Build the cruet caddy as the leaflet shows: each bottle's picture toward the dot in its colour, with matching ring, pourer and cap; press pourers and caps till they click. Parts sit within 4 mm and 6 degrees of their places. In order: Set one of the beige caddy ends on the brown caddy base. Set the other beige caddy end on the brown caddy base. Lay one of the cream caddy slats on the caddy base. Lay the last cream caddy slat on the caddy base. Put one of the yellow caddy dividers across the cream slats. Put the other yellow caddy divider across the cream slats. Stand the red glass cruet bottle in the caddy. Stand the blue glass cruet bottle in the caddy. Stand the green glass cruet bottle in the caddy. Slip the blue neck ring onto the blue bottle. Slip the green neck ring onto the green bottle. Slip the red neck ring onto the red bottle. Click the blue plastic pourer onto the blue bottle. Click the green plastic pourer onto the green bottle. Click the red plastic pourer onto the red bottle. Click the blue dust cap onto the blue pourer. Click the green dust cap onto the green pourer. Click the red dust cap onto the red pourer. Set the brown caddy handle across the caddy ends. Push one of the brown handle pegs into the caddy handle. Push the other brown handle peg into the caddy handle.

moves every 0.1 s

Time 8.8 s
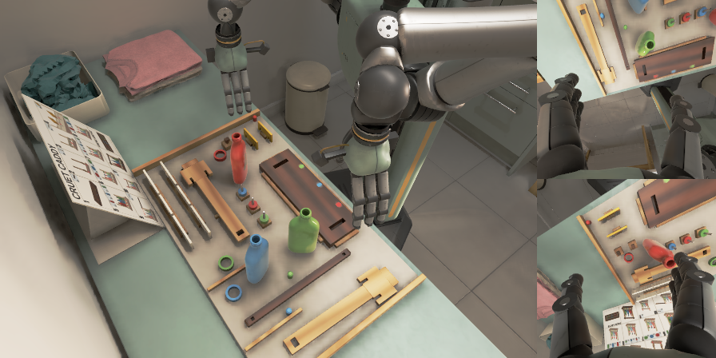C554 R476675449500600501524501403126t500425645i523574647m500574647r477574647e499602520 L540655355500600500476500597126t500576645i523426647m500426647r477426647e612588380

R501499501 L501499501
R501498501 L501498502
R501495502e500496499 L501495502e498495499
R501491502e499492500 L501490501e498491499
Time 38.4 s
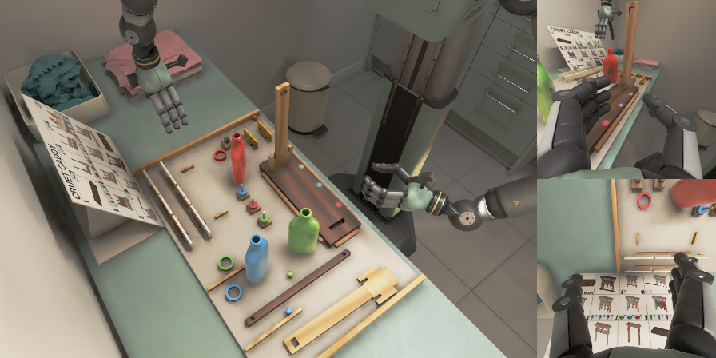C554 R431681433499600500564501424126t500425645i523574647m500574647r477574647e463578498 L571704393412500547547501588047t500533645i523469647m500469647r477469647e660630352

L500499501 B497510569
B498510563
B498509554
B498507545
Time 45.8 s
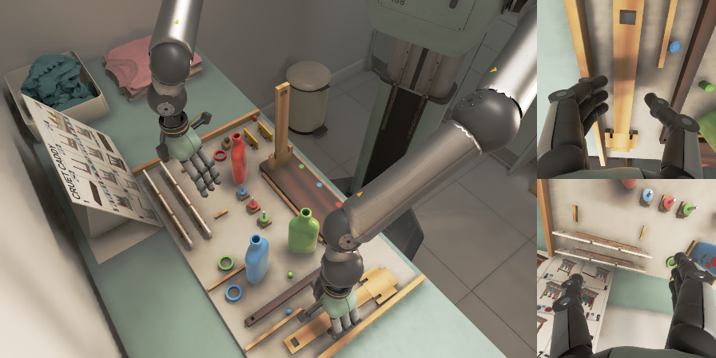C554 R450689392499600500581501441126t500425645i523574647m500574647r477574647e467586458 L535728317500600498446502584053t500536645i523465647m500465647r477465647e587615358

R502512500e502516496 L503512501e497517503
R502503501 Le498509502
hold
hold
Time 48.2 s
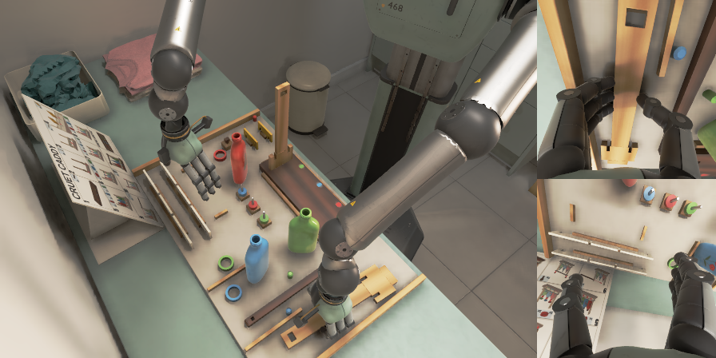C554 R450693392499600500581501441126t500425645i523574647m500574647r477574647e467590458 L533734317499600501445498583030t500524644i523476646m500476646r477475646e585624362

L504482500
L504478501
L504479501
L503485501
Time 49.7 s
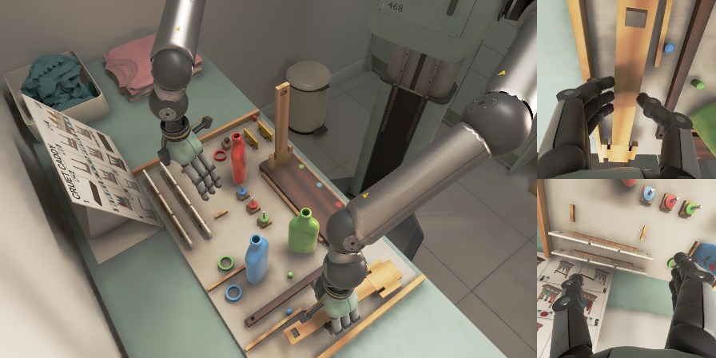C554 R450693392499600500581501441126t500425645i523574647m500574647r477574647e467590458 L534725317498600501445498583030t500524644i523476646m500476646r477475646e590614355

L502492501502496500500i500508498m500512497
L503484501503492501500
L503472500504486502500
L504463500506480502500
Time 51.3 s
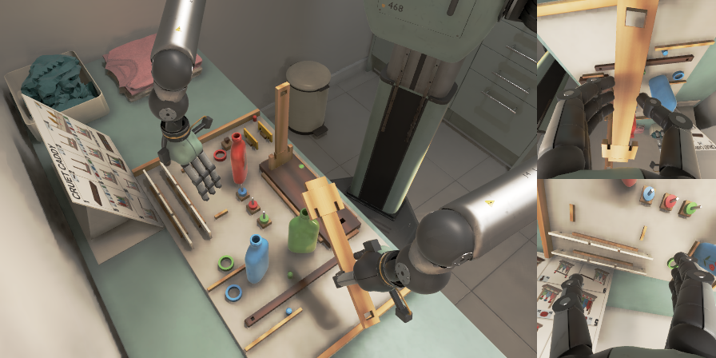C554 R450693392499600500581501441126t500425645i523574647m500574647r477574647e467590458 L543692326473589537411491455030t500524644i523476646m500476646r477475646e623607340

L511493512518473493500r500513495e515509499
L511494512518474492500e514508499
L511493512518475492500e516506499
L511493512519476491500e514508500
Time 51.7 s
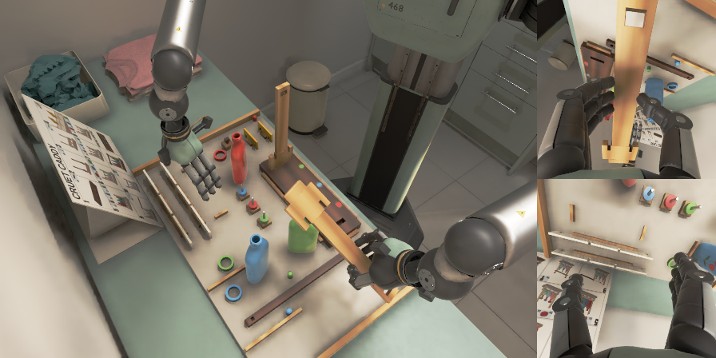C554 R450692392499600500581501441126t500425645i523574647m500574647r477574647e467590458 L547689331465581547436517425030t500524644i523476646m500476646r477475646e632610338

L512493512520477490500e512508501
L511492512520477490500e514507500
L511493512521477489500e514509501
L511494512521479488500e510510501
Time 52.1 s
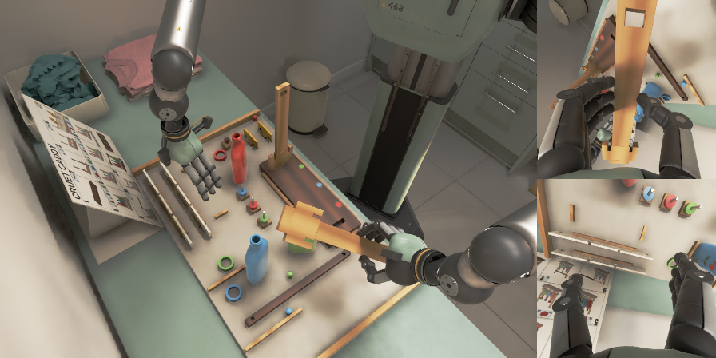C554 R450692392499600500581501441126t500425645i523574647m500574647r477574647e467590458 L552686336458570558475552419030t500524644i523476646m500476646r477475646e641613338

L512494510521480487500e510507502
L514495509522480487500e513507502
L517496507523481486500e512506503
L519497506523483486500e510505503
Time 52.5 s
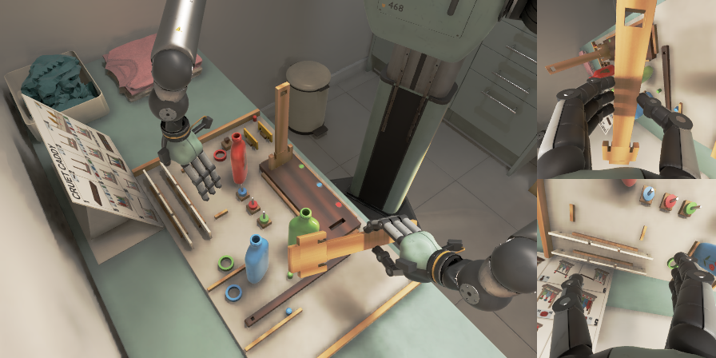C554 R450692392499600500581501441126t500425645i523574647m500574647r477574647e467590458 L558684340452558566510578439030t500524644i523476646m500476646r477476645e648616339

L519497505523483485500e510504502
L517497505523484485500e509504502
L511495510523486484500e505507503
L504492514523487484500e505507503
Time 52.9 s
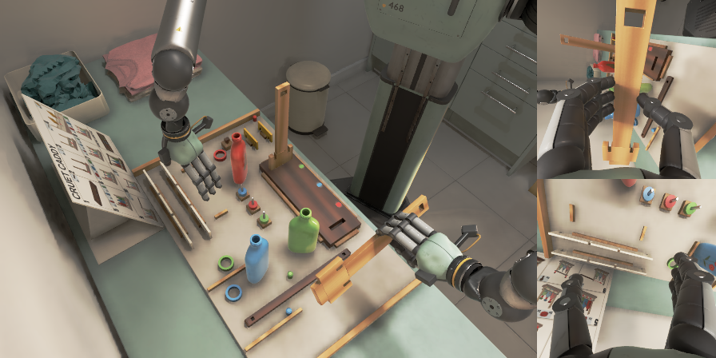C554 R450692392499600500581501441126t500425645i523574647m500574647r477574647e467590458 L565682342448545572541588475030t500524644i523476646m500476646r477476645e653619340

L495489521524487483500
L490486526525488483500
L488486527525490483500
L486486527525490482500
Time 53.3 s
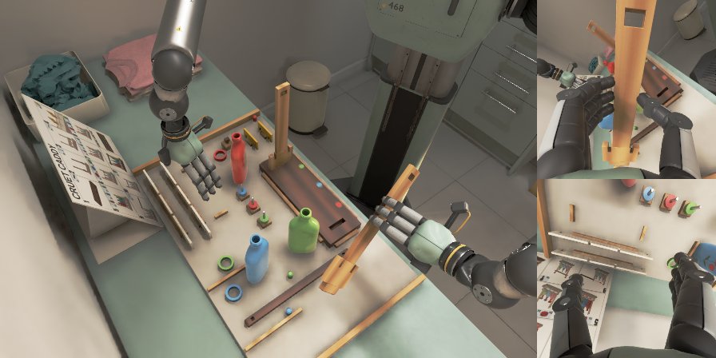C554 R450692392499600500581501441126t500425645i523574647m500574647r477574647e467590458 L561677351444531577564575516030t500524644i523476646m500476646r477476645e657626343

L485485528525491482500
L486485528525493482500
L486485527525494482500
L486486528526495481500
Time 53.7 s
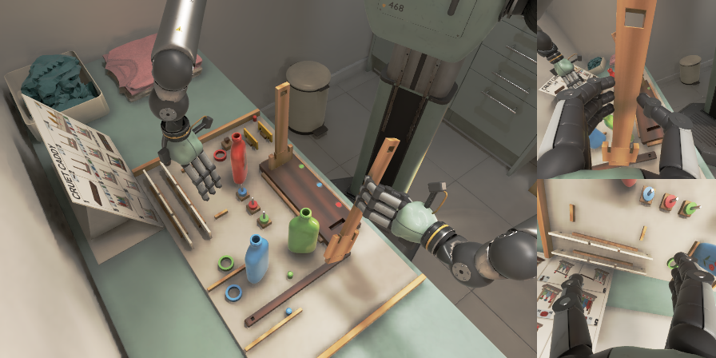C554 R450692392499600500581501441126t500425645i523574647m500574647r477574647e467590458 L554670363442516580577543547030t500524644i523476646m500476646r477476645e658637347

L487488527525496482500
L488492524522497484500
L490501519518498487500
L493510514513499491500
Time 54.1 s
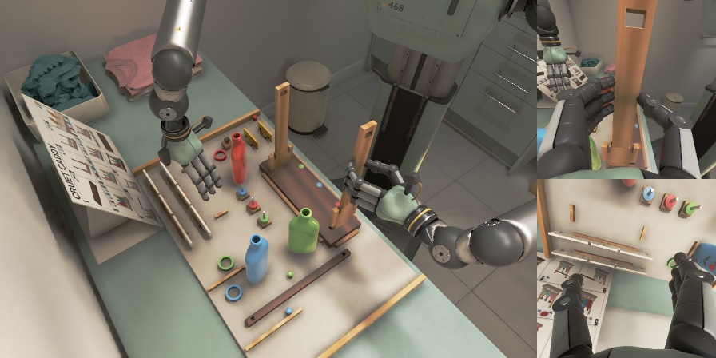C554 R450692392499600500581501441126t500425645i523574647m500574647r477574647e467590458 L549667372441505581581508558030t500524644i523476646m500476646r477476645e657648353

L497518508507500495500
L499521505
L500517502
L500511502
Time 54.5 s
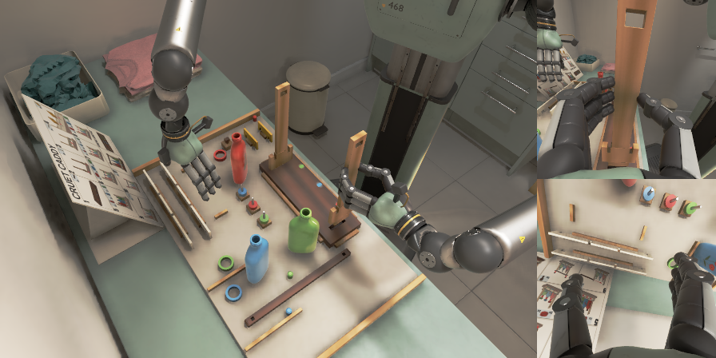C554 R450693392499600500581501441126t500425645i523574647m500574647r477574647e467590458 L548676375441501581581497559030t500524644i523476646m500476646r477475645e654651354

hold
L501501501
hold
L501499501
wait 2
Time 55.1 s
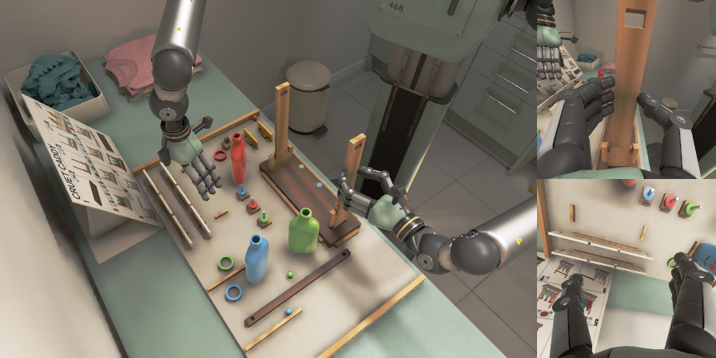C554 R450692392499600500581501441126t500425645i523574647m500574647r477574647e467590458 L548678375441501581581497559030t500524644i523476646m500476646r477475645e653651354

L500499501
L499499501
hold
L500498502
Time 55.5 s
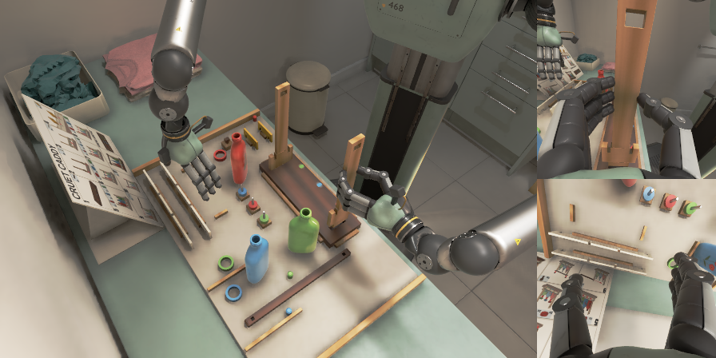C554 R450692392499600500581501441126t500425645i523574647m500574647r477574647e467590458 L547678375441501581581497559030t500524644i523476646m500476646r477475645e653651354

hold
hold
L501500501501500500500
L501501501501500501500
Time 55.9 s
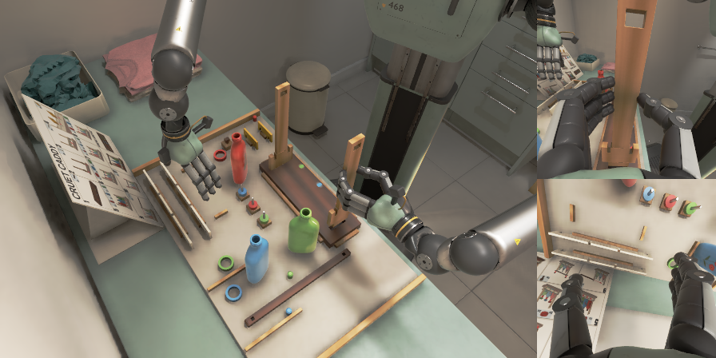C554 R450692392499600500581501441126t500425645i523574647m500574647r477574647e467590458 L547678375441500581581497559030t500524644i523476646m500476646r477475645e653651354

L501502501501500501500
L502502501501500501500
L502503501501500501500
L501504501
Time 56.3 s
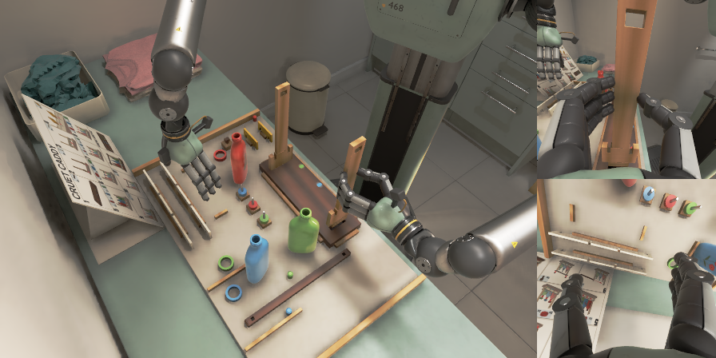C554 R450692392499600500581501441126t500425645i523574647m500574647r477574647e467590458 L548679375441498581581497559030t500524644i523476646m500476646r477475645e652651354

L500504502
L500504502
L501504501
L501504501
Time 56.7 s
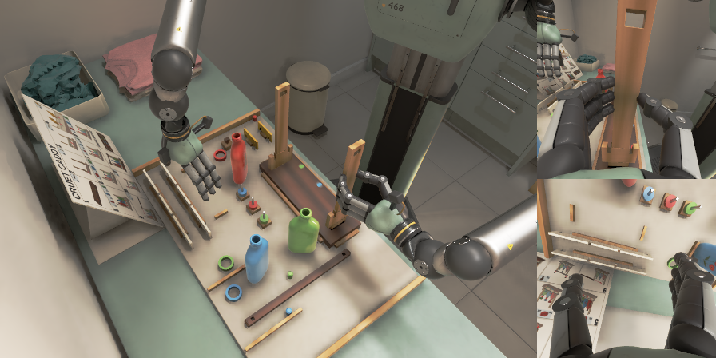C554 R450692392499600500581501441126t500425645i523574647m500574647r477574647e467590458 L548682375441498581581497559030t500524644i523476646m500476646r477475645e651652354

L501504501
L501504502
L500504502
L500505501
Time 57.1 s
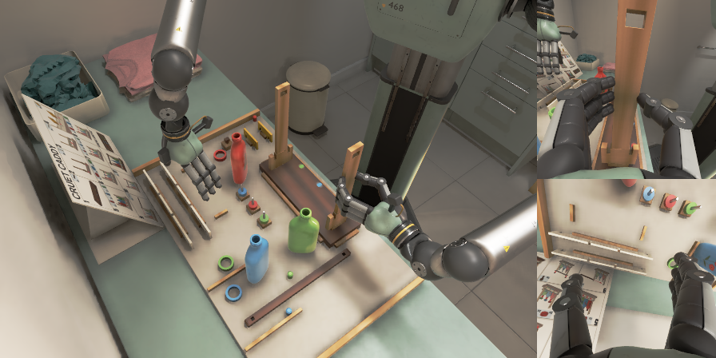C554 R450692392499600500581501441126t500425645i523574647m500574647r477574647e467590458 L547684375441498581581497559030t500524644i523476646m500476646r477475645e650652354

L501504501
L501504501
L501504501
L500504502
